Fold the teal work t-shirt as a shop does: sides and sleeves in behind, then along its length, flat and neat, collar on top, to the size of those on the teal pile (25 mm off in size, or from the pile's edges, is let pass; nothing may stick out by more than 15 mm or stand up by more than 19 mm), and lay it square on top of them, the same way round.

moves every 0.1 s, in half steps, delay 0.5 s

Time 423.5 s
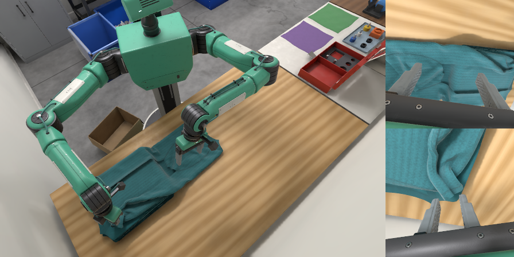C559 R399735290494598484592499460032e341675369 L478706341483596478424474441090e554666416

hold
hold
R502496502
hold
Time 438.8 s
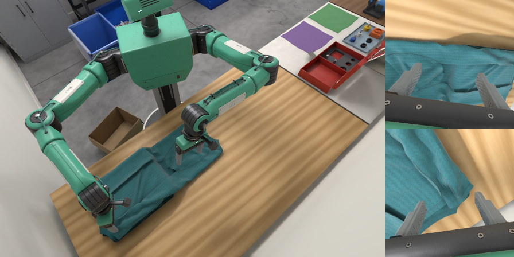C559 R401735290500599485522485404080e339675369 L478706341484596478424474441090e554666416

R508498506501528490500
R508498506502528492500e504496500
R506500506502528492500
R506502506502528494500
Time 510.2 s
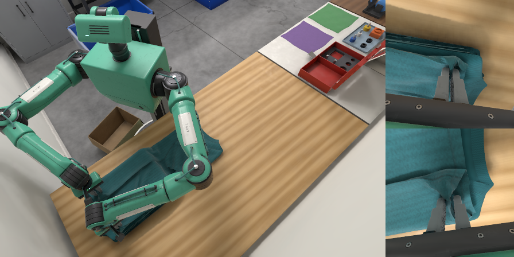C559 R370751322500600500422500437014e297680378 L401751287500600500422500437004e487688321

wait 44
R500498504500500500516
R500496504
R500494502500500500528
R498490502
R500484504
R502476506
R501474510
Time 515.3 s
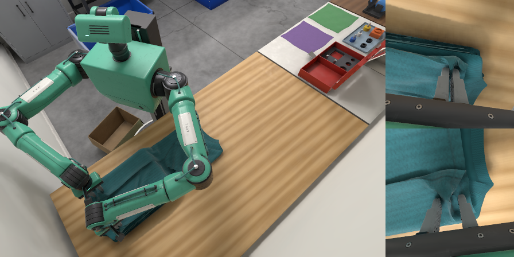C559 R370751322500600500422500437028e297681378 L401751287500600500422500437004e487688321

R501474512
R499478510
R500488506
hold
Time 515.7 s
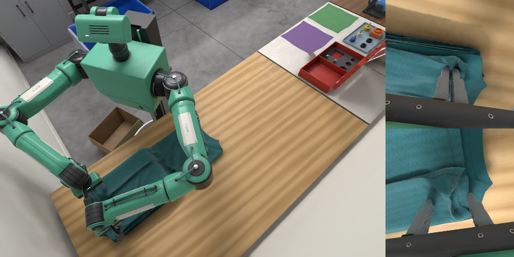C559 R370749323499600500422500437056e297680378 L401751287500600500422500437004e487688321

hold
hold
hold
R498502502500500498494
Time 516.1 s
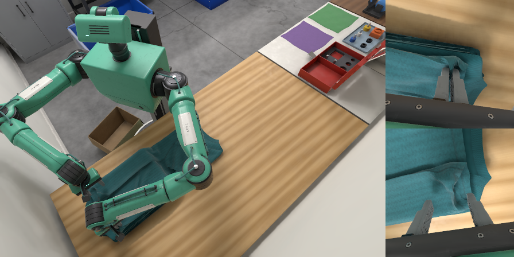C559 R370744324500600500422500437056e296677379 L401751287500600500422500437004e487688321

R498504500502500496500
R498506496502500496500
R498510496504500494500
R500512498504500492500
R500514498504500492500
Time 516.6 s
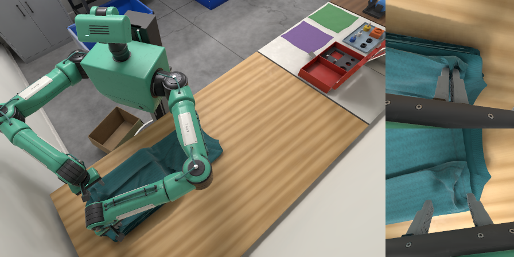C559 R370744324500600500422500437056e296677379 L401751287500600500422500437004e487688321

R500516500504500494500
R500516502
R500514502
R500512502
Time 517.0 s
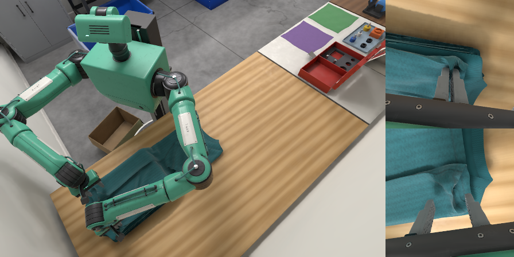C559 R370746323503600503422505437050e296679379 L401751287500600500422500437004e487688321

R498510502
R498506502
hold
hold
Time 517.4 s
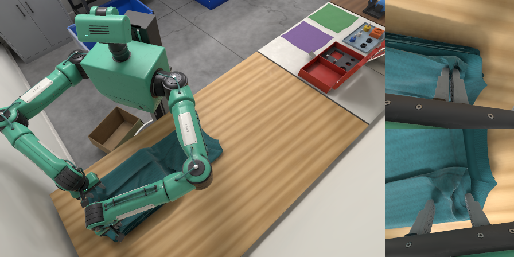C559 R370749323507600506423509437050e296682379 L401751287500600500422500437004e487688321

R498502502
hold
R500502502
R500504502
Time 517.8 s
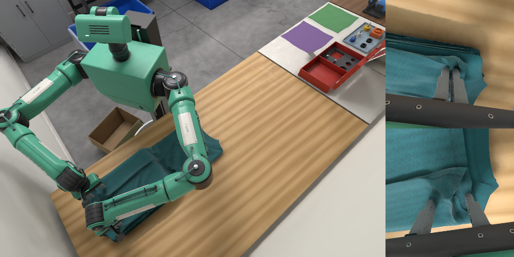C559 R370751323507600505423509437050e296684379 L401751287500600500422500437004e487688321

hold
hold
R498506502
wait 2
R500504502500500498492
hold
R500506504
R500504504502500498503
R500504504502500498497
R500506504
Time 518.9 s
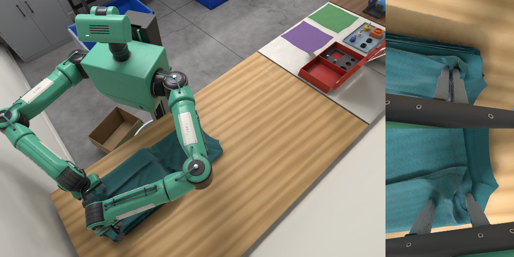C559 R370752323506600505422508437050e296684379 L401751287500600500422500437004e487688321

hold
hold
R500504504500500500493
hold
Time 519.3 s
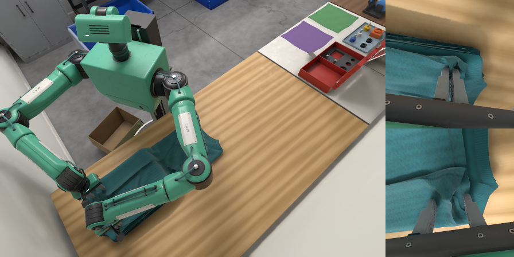C559 R370752323507600505422509437043e295684379 L401751287500600500422500437004e487688321

hold
R502504506502500498500
R502506504502500498496
hold
hold
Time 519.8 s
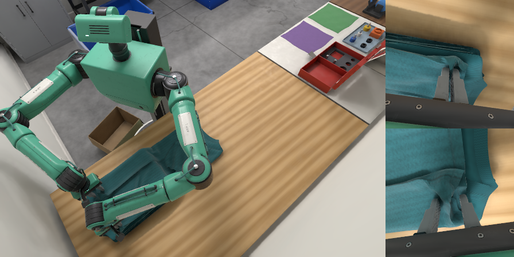C559 R370752323507600505422508437032e295684379 L401751287500600500422500437004e487688321

R502504504
R502504504502500500495
hold
R502506506500500498500
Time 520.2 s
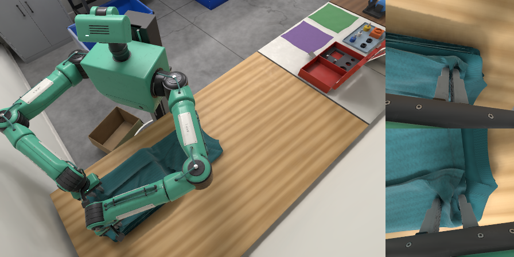C559 R370752323507600505422508438029e295684379 L401751287500600500422500437004e487688321

hold
R502504504502500498496
hold
hold
hold
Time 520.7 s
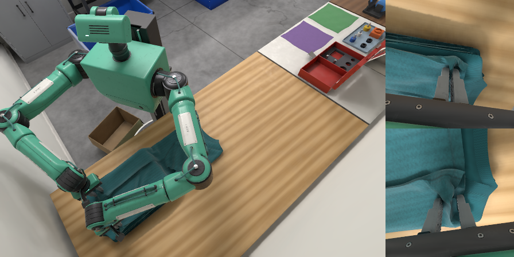C559 R370752323506600505422508438025e296684379 L401751287500600500422500437004e487688321

R502506504500498500495
hold
R502504506
hold
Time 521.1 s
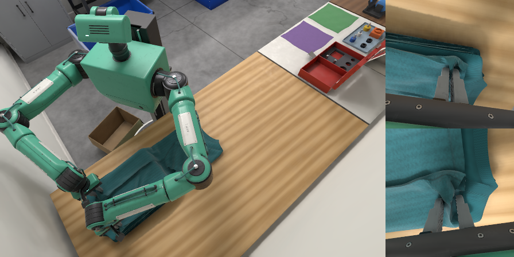C559 R370752323507600505422509438021e296684379 L401751287500600500422500437004e487688321

R502504504500500498495
hold
R500506504
hold
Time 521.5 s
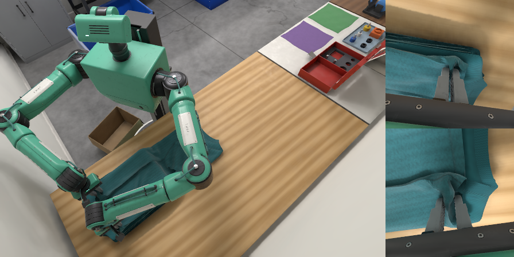C559 R370752323506600505423508437017e296684379 L401751287500600500422500437004e487688321

R500504504502500500494
R500506504502500500494
hold
hold
hold
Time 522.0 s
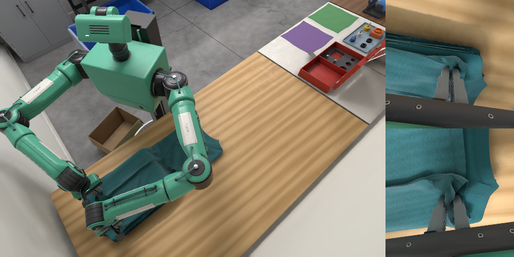C559 R370752323507600505423508437012e296684379 L401751287500600500422500437004e487688321

hold
hold
R498504502
hold
hold
R498506504
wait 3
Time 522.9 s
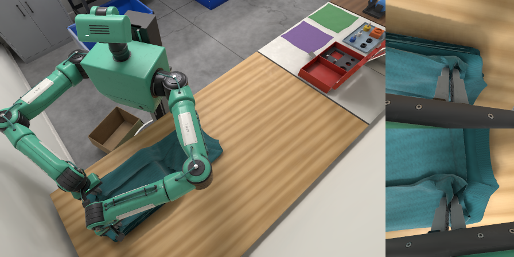C559 R370752323507600505423509437005e296684379 L401751287500600500422500437004e487688321

hold
hold
R498504502
hold
hold
R498506504
hold
hold
hold
R498504502
hold
hold
R498506504
hold
hold
R498504502
hold
hold
hold
R498506504
hold
hold
hold
R498504502
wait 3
R498506504
hold
hold
R498504502
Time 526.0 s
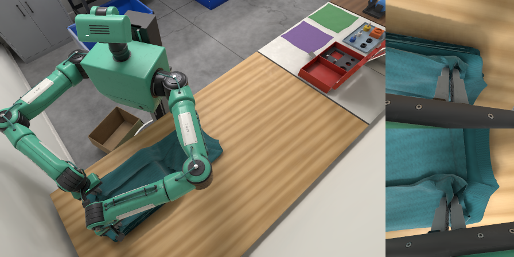C559 R370752323507600505423509437005e296684379 L401751287500600500422500437004e487688321

hold
hold
hold
R498506504
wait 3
R498504502
hold
hold
R498506504
hold
hold
R498502502 L498496502
R500498502498500502500 L500494502
R500490504 L500490502
R500484504498500504500 L502484502
R500478504498500504500 L502480504
R504474506496500504500 L504478504
R504472508496500504500 L504476506
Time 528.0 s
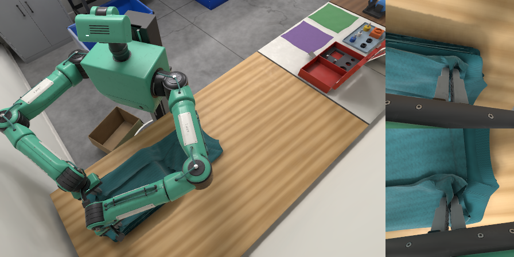C559 R370752323507600506423509437005e296684379 L401751287500600500422500437004e487688321

R504474508 L506476506
R506476508498500502500 L506476508
R508476508498500504500 L508476508
R508476508 L508476508
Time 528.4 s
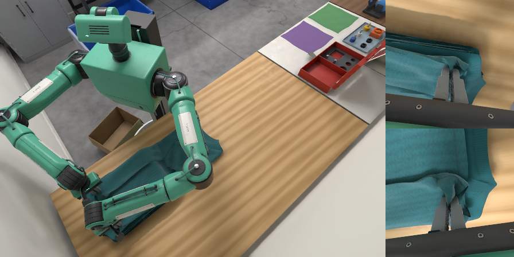C559 R370749323504600504423506437005e296682379 L401749287500600500422500437004e487687321

R506480508498500502500 L508478508
R504486506 L506484506
R502490506 L504488506
R502494504
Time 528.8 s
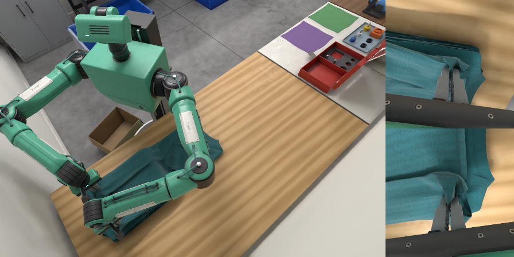C559 R372744324502600502422503437005e296678379 L403744288500600500422500437004e489685322

hold
hold
hold
hold
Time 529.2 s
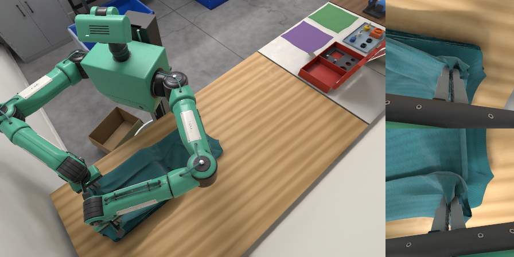C559 R373740325500600500422501437005e297676379 L404740289500600500422500437004e491684322

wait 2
R500496504 L500496502
R502490506498500502500 L504490504e498492500
R506482508 L508482508498500500500e506490502
R513472515498500504500 L513472517496500502500e520486507
R519464519496500506500 L519464521496500504500
R525456523496500506500 L525458523496500506500
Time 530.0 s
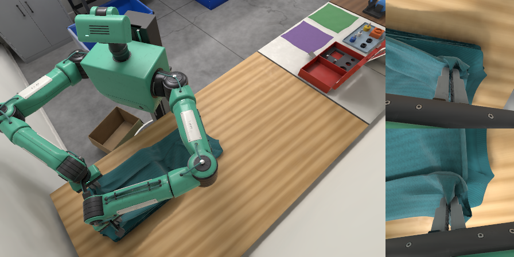C559 R373739326501600500422501437005e297675379 L404739289500600500422500437004e491683322

R529452526496500506500 L529456526496500506500
R530458530496500506500 L532458528496500504500
R532462532496500506500 L532462530496500504500
R532464532494500508500 L534464532494500508500
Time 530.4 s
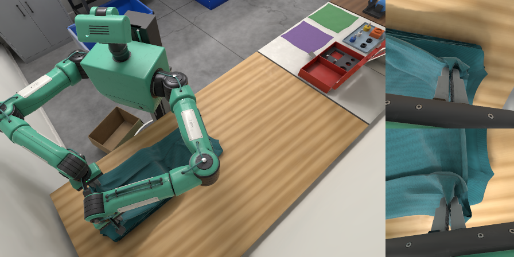C559 R375736327499600499422499437005e298673379 L406736290499600499422499437004e494681323

R534466532491500510500 L536466534493500510500
R536468534491500510500 L538468536493500510500
R538470536494500508500 L538470538492500508500
R538476538494500508500 L540476538492500508500
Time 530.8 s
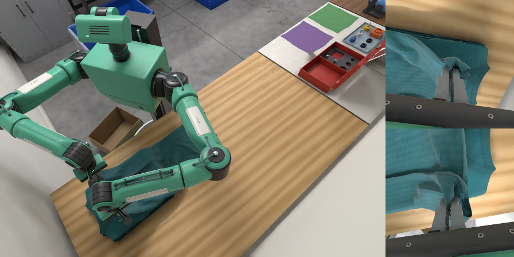C559 R381727332494600496423493437005e302666378 L412727295495600496422494437004e503678327

R538482538493500510500 L542480538493500510500e556502539
R540486538493500510500 L542486538493500510500e558500543
R540488538494502508500 L542490538494502508500
R542492538492500508500 L542492540494502508500
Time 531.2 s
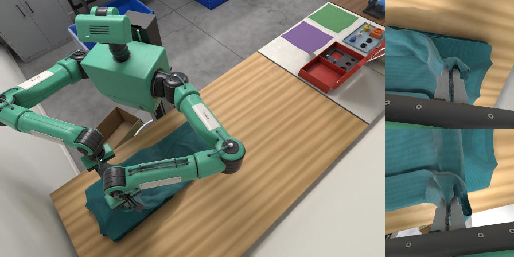C559 R389720339488599490423484438005e309659377 L420720302489599491423485438004e515678333

R540494538494500508500e554474497 L542492538494500508500
R538494536494500508500e552476499 L540494536494500508500
R532494532494500506500 L534494532496500506500
R525496525496500504500 L525496525498500504500
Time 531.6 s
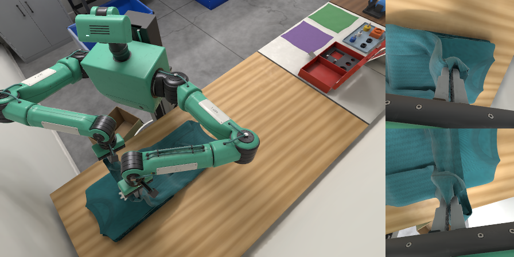C559 R397716346481597485425476439005e318652376 L429716310482597485425476439004e527678341

R515498519498500504500 L515498517498500502500
L505500510
hold
R498498502
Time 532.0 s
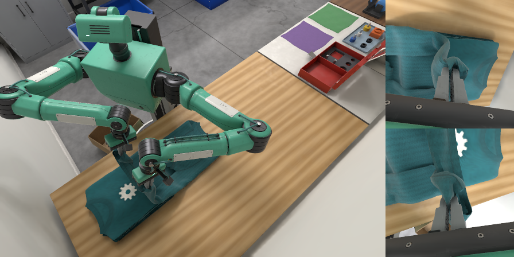C559 R407714354476595480426469440004e329647375 L438715318476595480426469441004e539680352

hold
hold
hold
hold
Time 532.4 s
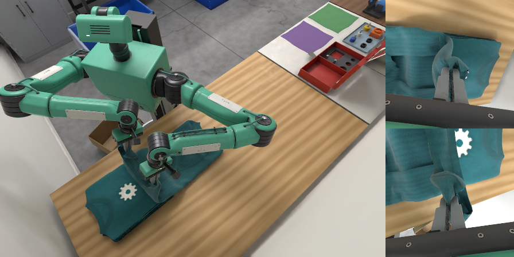C559 R411714358473594478427465441004e334645375 L443715321474594478427466441004e544682357

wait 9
L498496502
R496498502 L496496502 B499500501
R492498502500502500500 L492498500 B499501503
R490498501 L488498499500502502500 B498501505
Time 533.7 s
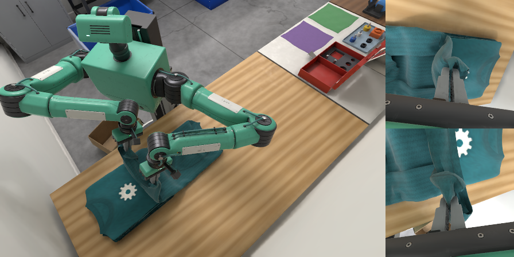C559 R411714358473594478427465441004e334645375 L442715321474594479426467441004e543682357

R488500499500502500500 L484498497 B498501506
R484500499500504500500 L482498495500502500500 B497501507
R480498499 L476496495498504500500 B497502508
R480498497500504500500 L472498492498504500500 B496502509
R478498497498504500500 L472498492500504500500 B495502511
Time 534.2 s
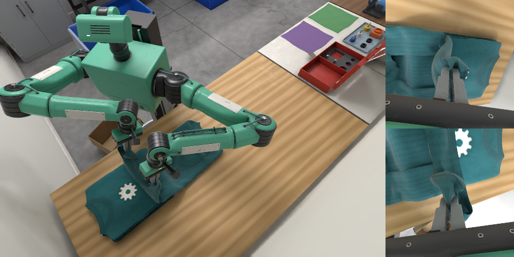C559 R410714358473594478427465441004e334645375 L442715321474594478427466441004e543682357

R474498496498504500500 L469498490500506500500 B495502512
R470496496500506500500 L465496490498506500500 B495503513
R468498494500506500500 L461496488498506500500 B494503514
R466498494500506500500 L459498488500506500500 B493503516
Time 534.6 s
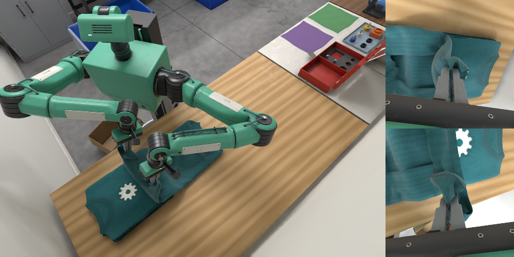C559 R410714357473594478427466441004e334645375 L442715321474594478427466441004e544681358

R464498494500506500500 L457498487500506500500e464486466 B493503517
R462498494500508500500 L453496487500506500500e462488464 B493504518
R460498492500508500500 L449498485500508500500e460494462 B492504519
R460498492500508500500 L449498483500508500500e458496462 B492504520
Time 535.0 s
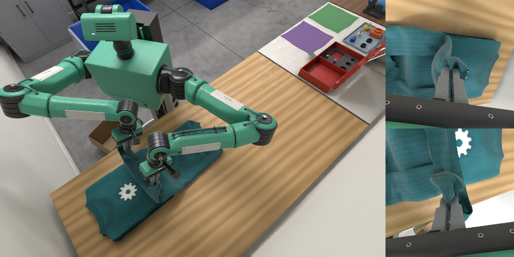C559 R410714357473594478427465441004e334645374 L442715321474594478426466441004e544680358

R456498491500508500500 L447498483498508500500e456494461 B491504520
R454498493500508500500 L443496483498508502500 B491504521
R452498491500510500500 L441496483500508502500 B491504522
R452498491500510500500 L441498483500510500500 B491504523
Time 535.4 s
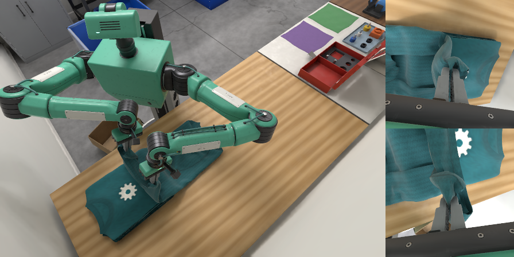C559 R410714357473594478427466441004e334645374 L442715321474594478427466441004e544678359

R451498489500510502500 L439498478500510500500 B490504523
R450498491500508502500 L439498478498510500500 B490505523
R450498491498510500500 L437496480498508500500 B490505524
R449498489500510500500 L435498480500510500500e444490463 B490505525
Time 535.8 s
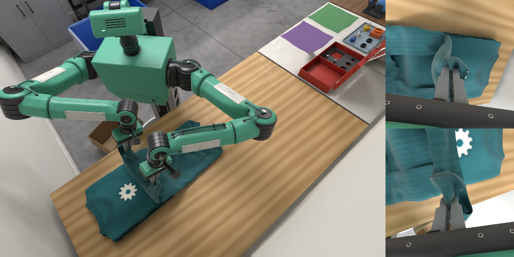C559 R411714358473594478427466441004e334646373 L442715322474594478427466441004e544677362

R447498489500510500500 L435498480500510500500 B490504525
R447498489500510500500 L433496478498510500500 B490505525
R447498489500510500500 L433498478498510500500 B490505525
R449498489500510500500 L437498478500510502500 B489505524
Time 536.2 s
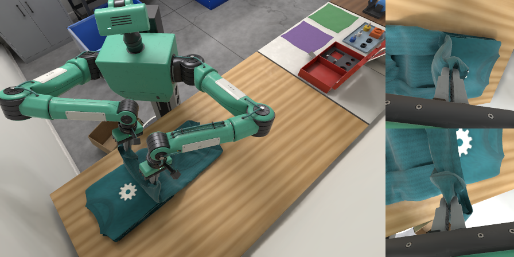C559 R411714358473594478427465441004e334646373 L442715321474594478426466441004e543676365

R449498489500510500500 L437498478500510502500 B489504525
R448498491498510500500 L435498480500508500500 B490505525
R449498489498510500500 L435498480498508500500e440498468 B490505524
R449498487500510500500 L437498478498510500500e440496470 B490505524
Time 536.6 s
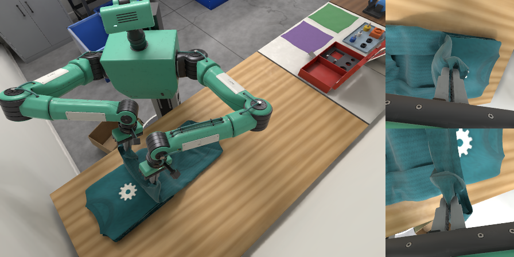C559 R411714358473594478427465441004e334647373 L442715321474594478426466441004e541674370

R451498489500508500500 L439496478500510500500e441496473 B490504524
R452498491500508502500 L439496480500510500500 B490504524
R452498491500510502500 L439498480498508500500 B490504523
R453498489500510500500 L441500483498508502500 B491505522
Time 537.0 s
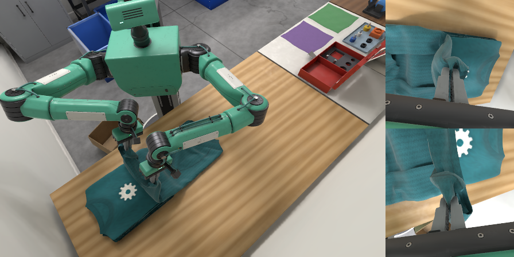C559 R411714358473594478427465441004e334649373 L442715322474594479427466441004e539675375

R457498489500508500500e461504516 L445498483500508502500 B491505521
R458498492500508500500e465502516 L449498481500508500500 B491504521
R460498492500508500500 L449498483500508500500 B492504521
R460498492500508500500 L449496485498508500500 B492504520
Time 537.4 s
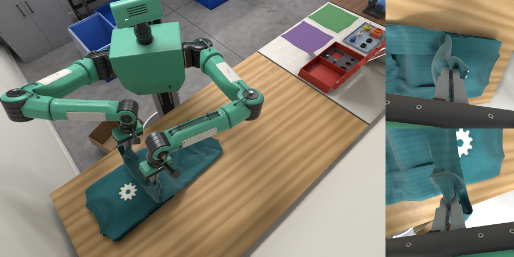C559 R411714358473594478427465441004e334650374 L442715322474594479427467441004e535674381

R462498492500508500500 L453498483498508500500 B492503518
R466498494500506500500 L457498485500508500500e453500485 B493503517
R466498494498506500500 L459498488500506502500e455498485 B494503516
R470498492500506502500 L463498488498506502500 B494503516
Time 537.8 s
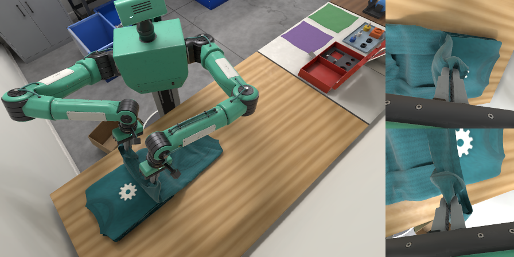C559 R411714358473594478427465441004e334651375 L443715322474594479427466441004e532674387

R472498494500506502500 L467498488498506500500 B494503515
R476496497500506500500 L469496490500504500500 B494503513
R478498497 L470498492500504500500 B495502511
R480498497500504500500 L474498492 B496502510
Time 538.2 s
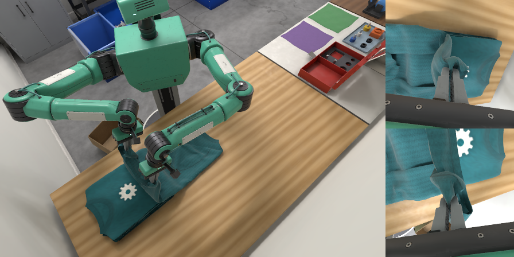C559 R411714358474594478427466441004e333653376 L442715322474594479427467441004e528674392

R482498497 L478498493498504500500 B496502509
R486498497500504500500 L482498495 B496502508
R490498499 L486496497500502502500 B497501507
R490498499498502500500 L488496499500502500500 B498501506
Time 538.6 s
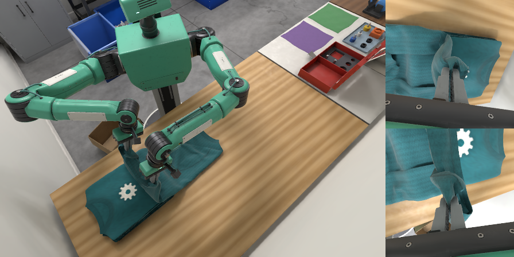C559 R411714358473594478427466441004e334654377 L443715322474594478427466441004e524674397

R492498500 L492500500500502500500 B499501504
L496500500
hold
hold
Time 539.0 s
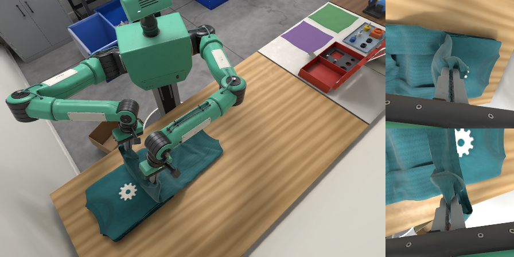C559 R411714358473594479427466441004e333655377 L443715322474594478427466441004e522675400

hold
hold
hold
R508494508 L508494508
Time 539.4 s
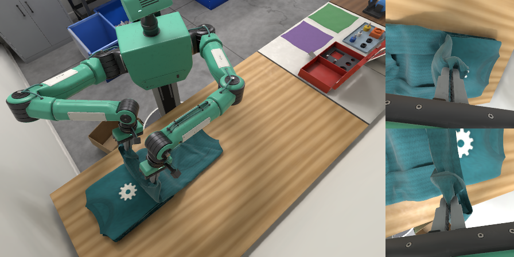C559 R411714358474594478427465441004e333656378 L443715322474594478427466441004e521675401

R515492515 L517490515
R527488524498500502500 L529486524498500502500
R534486530 L534486532
R540484536500502502500 L542486537498500504500
R544486539500502502500 L546486539
R546490541498500504500 L548490541e557500523
R546494541 L548494543500500502500e559498527
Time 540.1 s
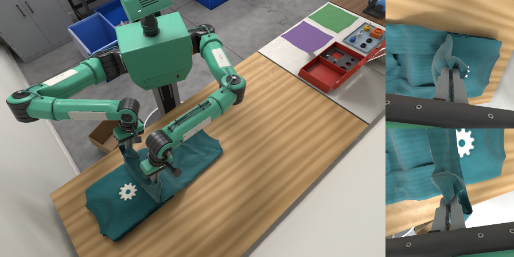C559 R412714359474594478427466440004e335655377 L444714323474594478427466441004e523675401

R546498541498500502500 L548496543498500504500
R546502541498502502500e563482492 L548500543498502504500
R546508541498500504500 L548506541498502504500
R546512541498500504500 L548512541498500504500
